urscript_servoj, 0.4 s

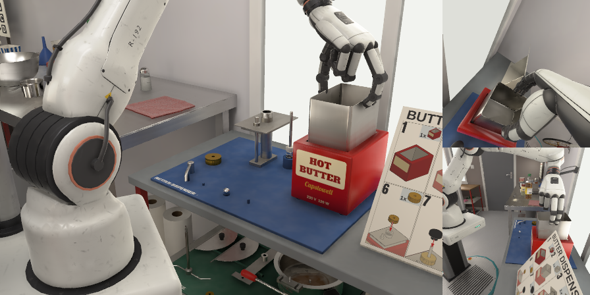R joints -31 33 70 -67 101 73, 676 216 269, -1 1 -100, 39 -92 -1, 99, tips 21 5 177, 34 124 178, 9 126 178, -14 61 80, -32 60 72. Torso joints 508. Base. Camera 69 -598 552, 32 86 -39, 94 -35 -3
servoj([-0.5391, 0.5843, 1.2245, -1.1765, 1.7663, 1.2751])
rq_move(70)
set_thumb([0.021, 0.005, 0.177])
set_index([0.034, 0.124, 0.178])
set_middle([0.009, 0.126, 0.178])
set_ring([-0.014, 0.061, 0.080])
set_little([-0.032, 0.060, 0.072])
set_torso([0.508])
set_base([0.000, 0.000, 0.0000])

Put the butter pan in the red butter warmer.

servoj([-0.5541, 0.6402, 1.2691, -1.1720, 1.6938, 1.3741])
rq_move(98)
set_thumb([0.022, 0.032, 0.176])
set_index([0.033, 0.112, 0.178])
set_middle([0.008, 0.113, 0.177])
set_ring([-0.014, 0.061, 0.079])
set_little([-0.031, 0.060, 0.072])
set_base([0.000, 0.000, 0.0001])
